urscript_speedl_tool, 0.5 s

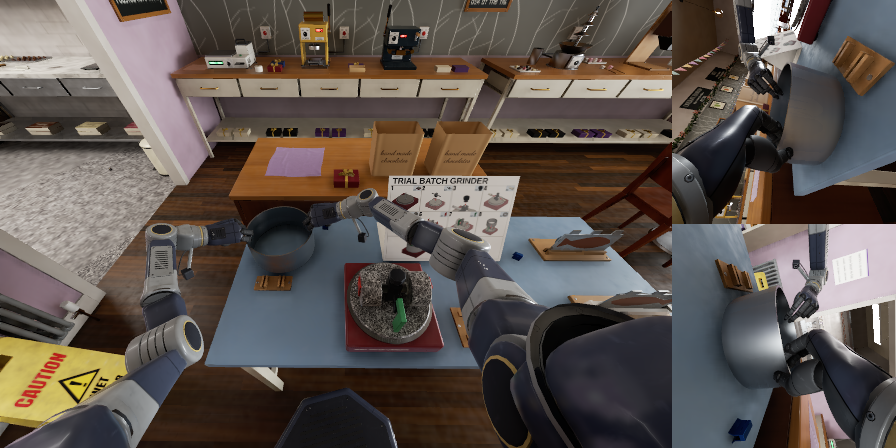R -86 598 551, -47 77 44, -86 -28 -42, 0, tips 17 40 123, 26 52 125, 7 53 125, -10 42 56, -22 41 51. L -309 599 491, 18 78 60, -96 27 -6, 0, tips 15 -40 123, 22 -53 126, 6 -53 124, -10 -43 56, -22 -42 51. Base. Camera 687, 0 73 68, 100 0 0

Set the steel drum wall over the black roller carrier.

speedl(in_tool([-0.025, 0.012, -0.031, 0.00, 0.00, 0.00]), a=5) # right
rq_move(255) # right
set_thumb([-0.002, -0.001, 0.001]) # right
set_index([0.000, -0.003, -0.001]) # right
set_middle([0.000, 0.000, 0.000]) # right
set_ring([0.000, 0.000, 0.000]) # right
set_little([0.000, 0.000, 0.000]) # right
speedl(in_tool([-0.024, -0.012, -0.033, 0.01, 0.00, 0.00]), a=5) # left
rq_move(255) # left
set_thumb([0.000, 0.000, 0.000]) # left
set_index([0.000, 0.000, 0.000]) # left
set_middle([0.000, 0.000, 0.000]) # left
set_ring([0.000, 0.000, 0.000]) # left
set_little([0.000, 0.000, 0.000]) # left
set_base([0.000, 0.000, 0.000])
